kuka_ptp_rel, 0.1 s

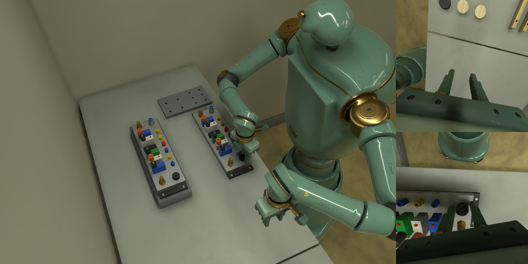R joints 66 7 -77 103 106 -131 -67, 379 30 850, 0 0 -100, -37 93 0, 36. L joints 78 73 -61 116 132 -125 2, 424 367 982, 0 0 -100, 99 11 0, 36. Torso joints 291. Camera 722 759 1920, -15 -64 -75, -96 28 -5

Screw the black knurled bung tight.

R: PTP_REL {A1 -1.51, A2 -0.32, A3 1.37, A4 0.09, A5 -0.04, A6 -2.30, A7 -9.96}
